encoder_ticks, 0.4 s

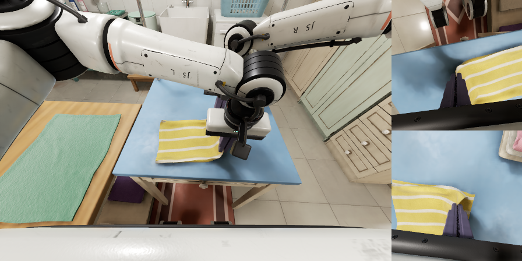R joints 118 21 -122 91 -61 65 61, 484 -77 867, 1 9 -100, -6 -99 -9, 3. L joints 104 -3 -96 99 -85 84 -84, 357 -86 868, 15 2 -99, 9 100 3, 3. Torso joints 267. Base. Head 0 52. Camera 145 0 1229, 61 0 -79, 0 -100 0
3386,2282,660,3086,1358,2792,2741,3,3236,2015,953,3174,1077,2999,1092,3,267,0,0,2048,2049,2641

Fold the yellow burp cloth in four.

3403,2230,703,3040,1393,2829,2750,0,3279,2111,983,3259,1114,3008,1098,0,267,0,0,2048,2049,2640
